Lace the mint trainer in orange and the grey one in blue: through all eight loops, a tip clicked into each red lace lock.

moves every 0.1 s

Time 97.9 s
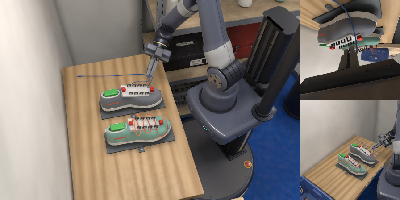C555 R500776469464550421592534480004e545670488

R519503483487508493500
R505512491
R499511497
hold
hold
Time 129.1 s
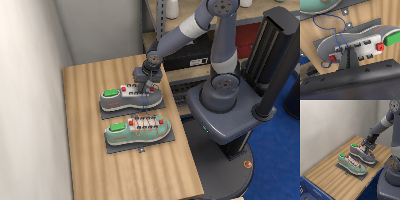C555 R490785458472596494407471478004e554660456

R497500511
hold
hold
hold
R500500500500500500510
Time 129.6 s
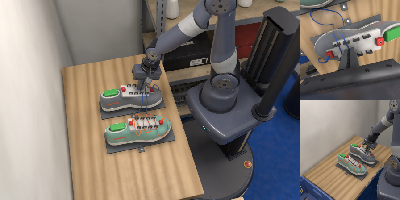C555 R489785461472596494407471478004e554660457

R500500500500500500508
hold
hold
R502494500
R505485499
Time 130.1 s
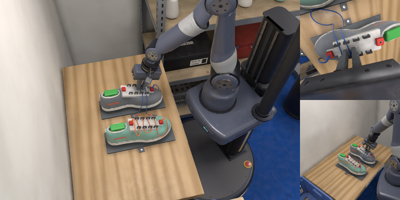C555 R489785461472596494407471478012e555660457

R505483503
R502487511
R497495519
R494503522
R493511515
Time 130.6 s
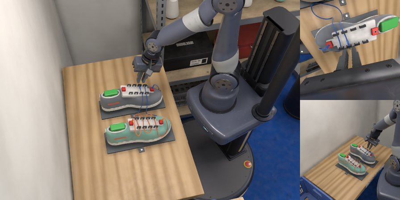C555 R489780468472596494407471478012e558659458

R494516503
R496515496
R499508497
R500501499500500500488
hold
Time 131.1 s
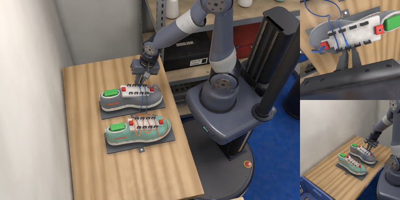C555 R487786468472596494407471478010e552661459

R500500500
hold
hold
hold
R500500503
R499499509
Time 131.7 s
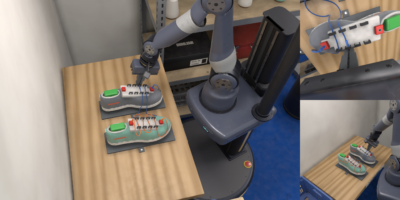C555 R487785468472596494407471478002e552661459

R497499514
R496499517
R497495519499502500500
R499487524498506500500
R502474523497513499500
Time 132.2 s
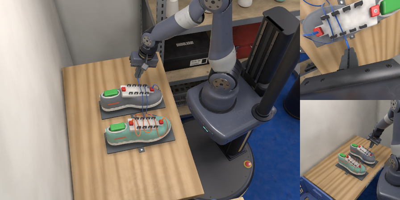C555 R486783478472596493406471482002e552661462

R504459518494522499500
R505449510492527498500
R505446504492528498500
R504444500492528498500
R504443498491528498500
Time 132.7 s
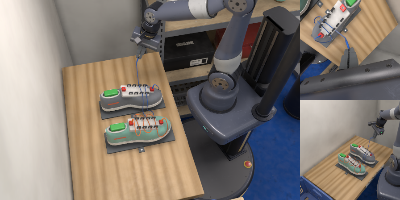C555 R488757483471596494408474531002e571658455

R504443497491528497500
R504445497491528497500
R503444496491529498500
R502444495491528498500
R501444494491528498500
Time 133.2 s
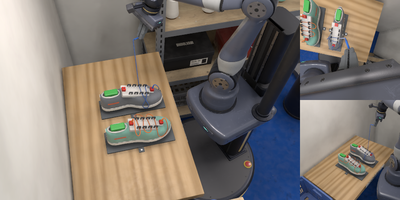C555 R490726481472596494437486576002e582659449

R500443494491529498500
R500447495492527498500
R500455495493522498500
R500479495493522499500
R501516493492524499500
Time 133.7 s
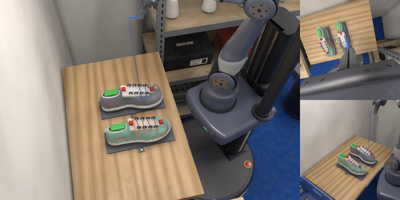C555 R490702478472596494479500598002e584659449

R502545491491527498500
R502558490490532497500
R501562490490535497500
R500563490490536498500
R499563490489536498500
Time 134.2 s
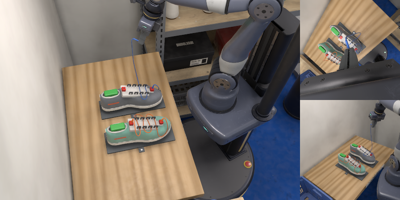C555 R491731473472596494538517591002e586659449

R498563490489537498500
R497563491489537498500
R496562492489536498500
R495558490489534498500
R494554484490532498500
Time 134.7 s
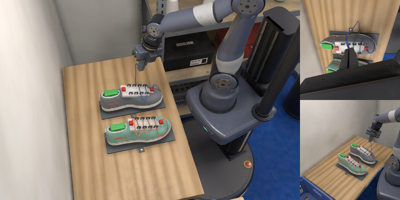C555 R490765468472596493586528543002e571658454

R494544481493524498500
R497530480
R499516485499503500500
R500506493
hold
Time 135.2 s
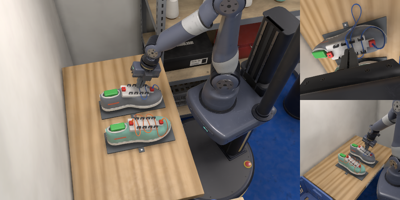C555 R488779459472596494593529522002e559659456

hold
hold
hold
hold
R499503500
R498506500
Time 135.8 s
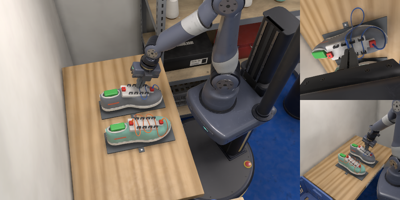C555 R488780459472596494593529522002e559659456

R498507499
R498507499
R498507500
R498506500
R499503500
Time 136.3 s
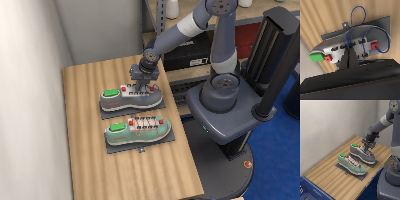C555 R487784459472596494593529522002e554660456

R500501500500500500510
hold
hold
hold
R500499500
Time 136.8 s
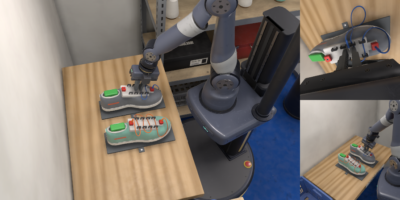C555 R487784459472596494593529522012e554660456

R502493500
R504487502
R502487510
R498492519
R494499524
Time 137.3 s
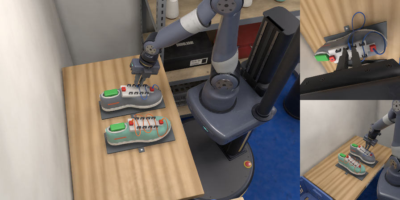C555 R487779465472596493593529522012e558659457

R493506522
R494512512
R495514502
R497510498
hold
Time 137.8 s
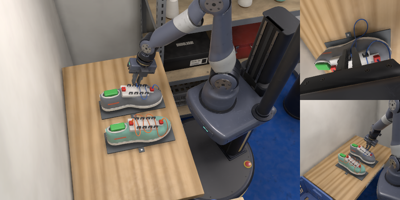C555 R484785468472596493593529522012e550661460

R501500500
hold
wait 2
R500500500500500500488
hold
hold
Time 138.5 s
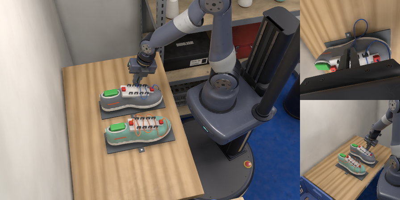C555 R484785469472596494593529522005e550661460

hold
hold
hold
R499499504
R498499513
R496498518
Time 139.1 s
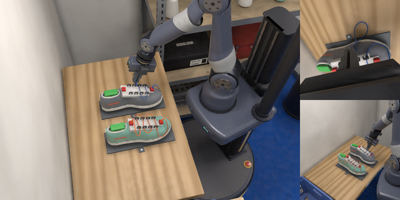C555 R484784472472596493593529522004e550661461

R495498518
R494498511
R492497502
R493497493
R499499485
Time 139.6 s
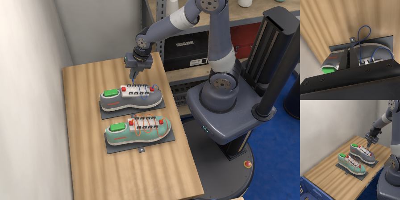C555 R480783474472596494593529522004e548662462

R504500481
R505501480
R504501485
R502500493
R501500498500500500510
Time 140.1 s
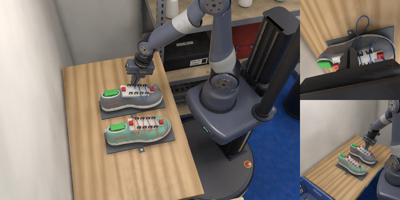C555 R482784466472596494593529522004e550661459

R500500500500500500508
hold
hold
R501495501
R504486504
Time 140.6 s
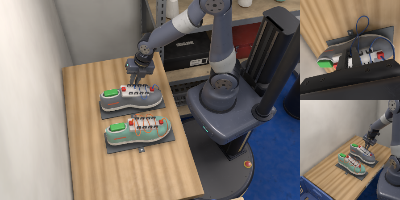C555 R482782467472596494593529522012e551661459

R506483500
R507487491
R506495482
R503503479
R500511484
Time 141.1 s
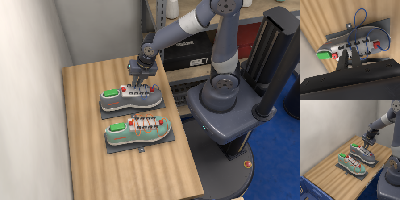C555 R485779460472596494593529522012e557660456

R496517495
R495515503
R497507503
hold
R500500501500500501488
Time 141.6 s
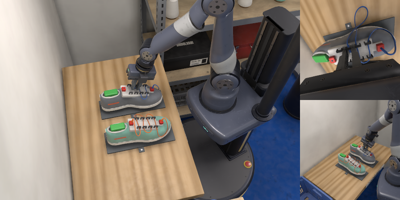C555 R484784460472596494593529522012e551661457

hold
R499500501500500500500
hold
R500500496
R502500489
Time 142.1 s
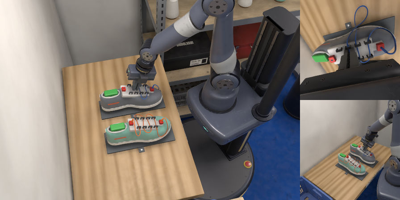C555 R484784460472596494593529522004e551661457

R503500487
R502500492
R501500498500500500510
R501500500500500500508
hold
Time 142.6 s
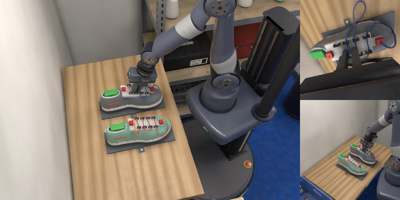C555 R485784456472596494593529522012e552661456

hold
R499499504
R497499512
R497500513
R498500508
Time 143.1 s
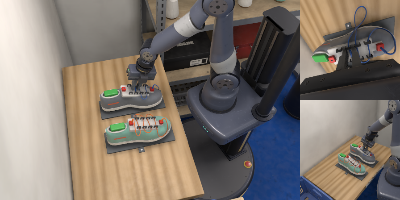C555 R484784460472596494593529522012e552661457

hold
hold
R500500501500500500488
hold
hold
